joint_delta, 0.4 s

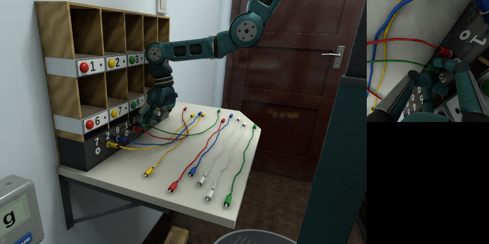R joints -32 18 63 3 -96 12, 442 219 45, 39 14 -91, 85 31 42, 32, tips 0 29 106, 19 11 152, -19 11 152. Torso joints 819. Base. Camera -150 751 353, 60 -72 -35, -76 -65 4

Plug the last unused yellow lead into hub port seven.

R496476562501463506497t500500501i498499500m501499501 B500500500
